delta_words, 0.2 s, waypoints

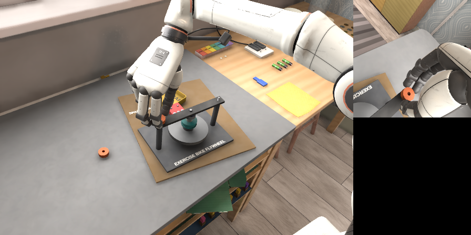R -7 494 502, 0 100 0, -53 0 -85, 25, tips 21 42 177, 34 90 179, 9 88 178, -14 61 79, -31 59 72. Base. Camera 641, 5 70 71, 100 -7 0

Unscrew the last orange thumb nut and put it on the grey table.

R up 2 away 1 cw 3 open 12t500492500i500510499m500511499r500499502l500499502 B500500500
